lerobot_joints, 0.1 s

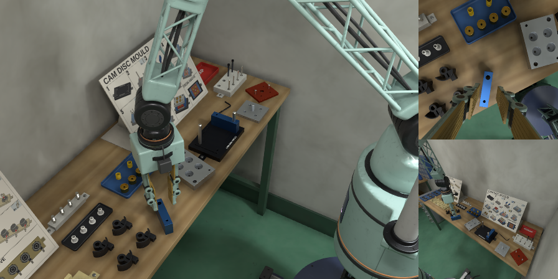R joints -29 41 122 -4 18 69, 589 308 96, 0 -2 -100, -59 -81 2, 42. Torso joints 162. Camera 54 994 1122, 36 -64 -68, -87 -50 1
{"j1.pos": -29.4, "j2.pos": 41.0, "j3.pos": 122.0, "j4.pos": -3.9, "j5.pos": 17.6, "j6.pos": 69.1, "grip.pos": 24, "t1.pos": 161.8}

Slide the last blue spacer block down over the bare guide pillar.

{"j1.pos": -29.4, "j2.pos": 42.1, "j3.pos": 122.2, "j4.pos": -0.8, "j5.pos": 15.8, "j6.pos": 66.7, "grip.pos": 24, "t1.pos": 161.9}
